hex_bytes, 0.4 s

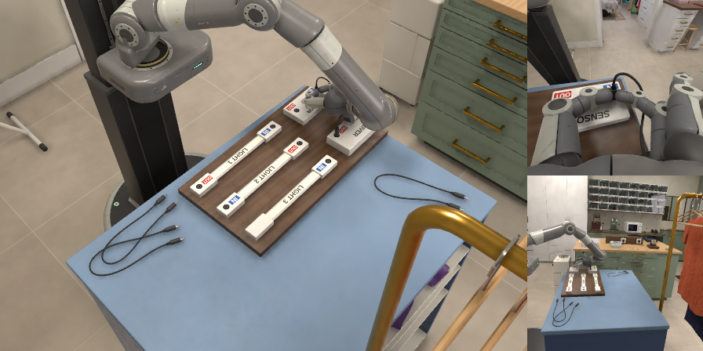R 124 1069 1192, -49 41 77, 84 0 54, 3, tips 0 -16 160, 30 103 173, 0 10 161, -30 94 176. Base. Camera 1988, -3 77 63, 100 3 0

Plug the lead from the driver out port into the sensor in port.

82F8037E17FF80280AEF48006848CD8008A1780800A1B94380092D757800800800
